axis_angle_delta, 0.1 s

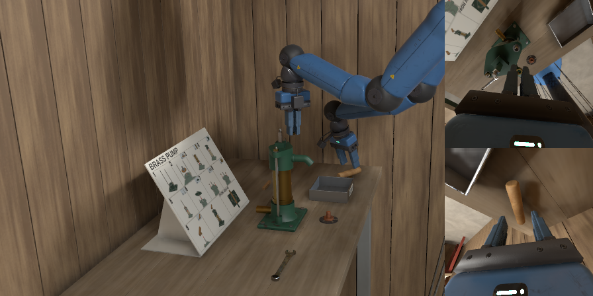R 462 -417 847, -20 -28 -94, 82 -57 0, 52. L 570 -24 1068, 2 -1 -100, -79 -62 -1, 12. Base. Camera 141 1584 1497, 37 -89 -27, -93 -37 -6

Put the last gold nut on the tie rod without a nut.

right position: 0.0 0.0 0.0
left position: 2.4 -1.7 0.4; rotation: 0.06 0.06 1.00 9.2; gripper: 0.0
base: 0.0 0.0 0.0
